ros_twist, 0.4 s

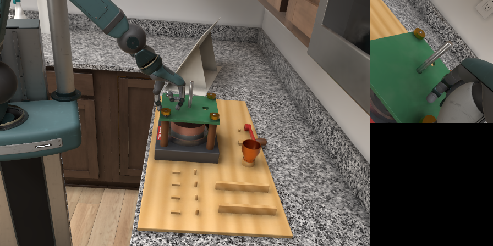R 95 460 1093, 0 0 -100, 10 99 0, 25, tips 13 18 125, 15 71 125, 7 44 74. Base. Camera 980 180 1556, -82 31 -49, 31 95 8

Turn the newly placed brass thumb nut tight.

twist: {linear: {x: 0.047, y: -0.073, z: 0.000}, angular: {x: 0.00, y: 0.02, z: -0.12}}
gripper: {position: 0.019}
thumb: {thumb_x: -0.001, thumb_y: 0.000, thumb_z: -0.001}
index: {index_x: 0.000, index_y: 0.000, index_z: 0.000}
middle: {middle_x: 0.000, middle_y: 0.000, middle_z: 0.000}
cmd_vel: {linear: {x: 0.000, y: 0.000}, angular: {z: 0.002}}
